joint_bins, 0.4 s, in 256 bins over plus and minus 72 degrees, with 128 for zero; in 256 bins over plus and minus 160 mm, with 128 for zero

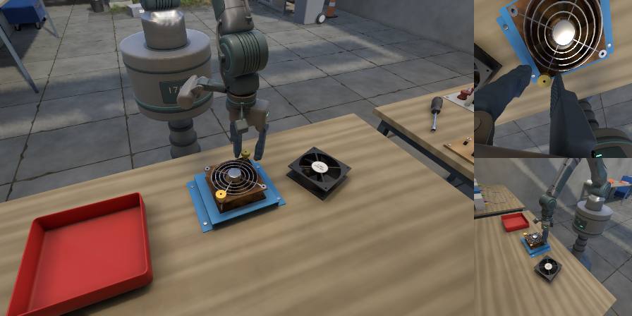R joints -5 46 99 0 35 -134, 595 52 81, -1 0 -100, -65 -76 0, 38. Torso joints 254. Camera 1027 -149 503, -67 30 -68, 40 92 1

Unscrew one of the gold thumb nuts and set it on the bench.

125 128 129 127 127 223 108 128
